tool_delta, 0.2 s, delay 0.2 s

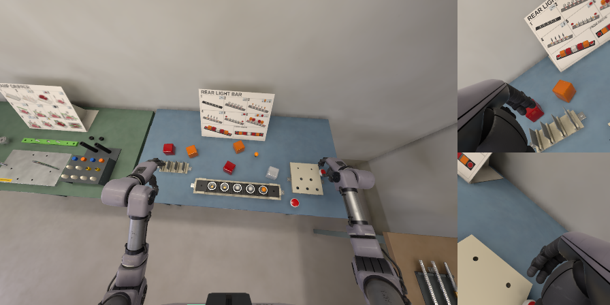R 512 799 255, 0 100 -1, 1 1 100, 41, tips 14 19 125, 23 74 125, 5 75 125, -11 40 66, -27 38 60. L -309 661 181, 0 100 0, 0 0 -100, 96, tips 15 12 123, 26 -105 124, 5 -106 125, -16 -106 122, -40 -102 103. Base. Head 0 66. Camera 892, 0 91 41, 100 0 0

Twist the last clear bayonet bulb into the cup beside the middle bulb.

R500500500500500500500t500500500i500500500m500500500r500500499l500500500 L500500500500500500500t500500500i500500500m500500500 B555438461
